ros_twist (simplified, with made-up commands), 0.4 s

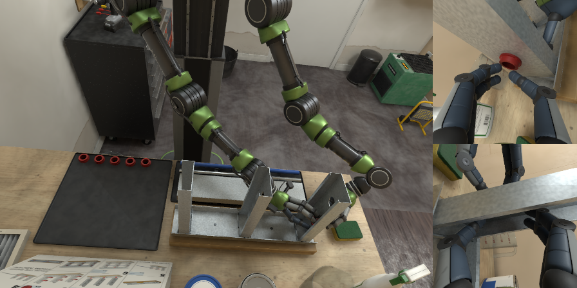R 655 375 1033, 65 76 1, 8 -9 99, 65, tips 0 -42 146, 12 41 147, -12 41 147. L 652 431 1024, 66 -72 -22, -55 -26 -80, 11, tips 0 15 145, 12 -14 146, -12 -14 146. Base. Camera 984 -19 1801, -64 10 -76, 4 99 10

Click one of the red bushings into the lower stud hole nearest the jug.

right_twist: {linear: {x: 0.001, y: 0.022, z: 0.000}, angular: {x: 0.01, y: 0.00, z: 0.00}}
right_gripper: {position: 0.065}
right_thumb: {thumb_x: 0.000, thumb_y: 0.000, thumb_z: 0.000}
right_index: {index_x: 0.000, index_y: 0.000, index_z: 0.000}
right_middle: {middle_x: 0.000, middle_y: 0.000, middle_z: 0.000}
left_twist: {linear: {x: -0.002, y: -0.029, z: 0.001}, angular: {x: 0.00, y: 0.00, z: 0.00}}
left_gripper: {position: 0.012}
left_thumb: {thumb_x: 0.000, thumb_y: 0.000, thumb_z: 0.000}
left_index: {index_x: 0.000, index_y: 0.000, index_z: 0.000}
left_middle: {middle_x: 0.000, middle_y: 0.000, middle_z: 0.000}
cmd_vel: {linear: {x: 0.000, y: 0.000}, angular: {z: 0.000}}
